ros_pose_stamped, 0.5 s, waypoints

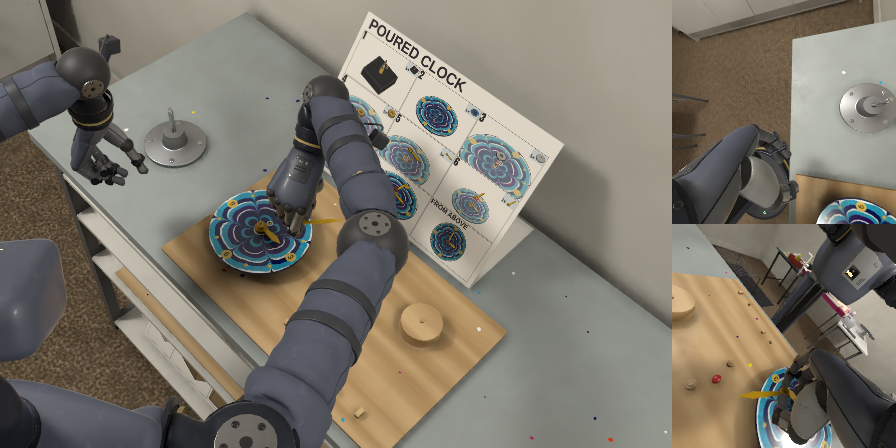R 565 -248 81, -3 2 -100, -94 35 3, 3, tips 18 33 106, 19 58 108, 6 45 63, -10 43 56, -22 42 51. L 599 37 147, -5 -57 -82, -7 -82 58, 32, tips 15 -23 124, 24 -70 125, 6 -70 125, -10 -41 66, -22 -39 60. Base. Camera -191 -281 1112, 60 -2 -80, 5 -100 6
right_pose: {position: {x: 0.5654, y: -0.2478, z: 0.0814}, orientation: {x: 0.570, y: -0.821, z: -0.016, w: 0.007}}
right_gripper: {position: 0.0034}
right_thumb: {thumb_x: 0.0178, thumb_y: 0.0331, thumb_z: 0.1065}
right_index: {index_x: 0.0191, index_y: 0.0584, index_z: 0.1083}
right_middle: {middle_x: 0.0065, middle_y: 0.0445, middle_z: 0.0634}
right_ring: {ring_x: -0.0101, ring_y: 0.0432, ring_z: 0.0562}
right_little: {little_x: -0.0220, little_y: 0.0416, little_z: 0.0508}
left_pose: {position: {x: 0.5987, y: 0.0370, z: 0.1466}, orientation: {x: 0.953, y: -0.039, z: -0.014, w: 0.302}}
left_gripper: {position: 0.0324}
left_thumb: {thumb_x: 0.0146, thumb_y: -0.0226, thumb_z: 0.1240}
left_index: {index_x: 0.0236, index_y: -0.0698, index_z: 0.1250}
left_middle: {middle_x: 0.0062, middle_y: -0.0703, middle_z: 0.1253}
left_ring: {ring_x: -0.0101, ring_y: -0.0407, ring_z: 0.0659}
left_little: {little_x: -0.0215, little_y: -0.0394, little_z: 0.0595}
base: {forward: 0.0000, left: 0.0000, turn_left: 0.000}

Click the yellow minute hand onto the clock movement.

right_pose: {position: {x: 0.5765, y: -0.1800, z: 0.0775}, orientation: {x: 0.793, y: -0.609, z: -0.012, w: 0.014}}
right_gripper: {position: 0.0000}
right_thumb: {thumb_x: 0.0177, thumb_y: 0.0352, thumb_z: 0.1052}
right_index: {index_x: 0.0193, index_y: 0.0536, index_z: 0.1054}
right_middle: {middle_x: 0.0065, middle_y: 0.0445, middle_z: 0.0642}
right_ring: {ring_x: -0.0102, ring_y: 0.0434, ring_z: 0.0560}
right_little: {little_x: -0.0216, little_y: 0.0416, little_z: 0.0507}
left_pose: {position: {x: 0.5986, y: 0.0372, z: 0.1467}, orientation: {x: 0.952, y: -0.039, z: -0.014, w: 0.302}}
left_gripper: {position: 0.0323}
left_thumb: {thumb_x: 0.0145, thumb_y: -0.0228, thumb_z: 0.1240}
left_index: {index_x: 0.0236, index_y: -0.0698, index_z: 0.1249}
left_middle: {middle_x: 0.0062, middle_y: -0.0698, middle_z: 0.1252}
left_ring: {ring_x: -0.0101, ring_y: -0.0408, ring_z: 0.0653}
left_little: {little_x: -0.0209, little_y: -0.0395, little_z: 0.0589}
